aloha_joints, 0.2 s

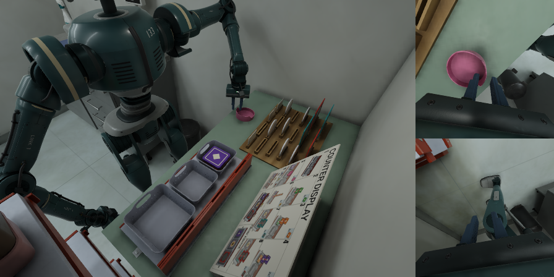R joints 17 51 -104 67 -28 11 -138, 114 -315 565, -7 41 -91, -100 2 8, 30. L joints 68 98 -110 128 -117 57 -19, 232 404 874, 1 1 -100, -84 -54 -1, 26. Torso joints 476. Base. Camera 715 -307 1509, -50 50 -71, 73 68 -3
[1.188, 1.710, -1.912, 2.242, -2.044, 0.990, -0.336, 0.23, 0.300, 0.893, -1.823, 1.176, -0.496, 0.197, -2.414, 0.27, 0.476, 0.000, 0.000, 0.000]

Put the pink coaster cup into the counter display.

[1.158, 1.673, -1.940, 2.208, -2.081, 0.941, -0.317, 0.23, 0.299, 0.893, -1.822, 1.175, -0.496, 0.198, -2.415, 0.27, 0.476, 0.000, 0.000, 0.000]
